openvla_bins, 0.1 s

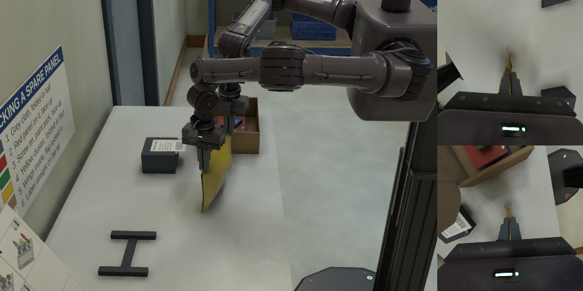R 34 -47 1618, 0 87 50, 94 17 -30, 3. L -40 57 1438, 1 87 50, -94 -17 31, 3. Base. Camera 1714, 0 -87 -50

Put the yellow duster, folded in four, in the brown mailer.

128 129 126 128 140 135 13 117 126 131 129 140 136 12 128 128 128
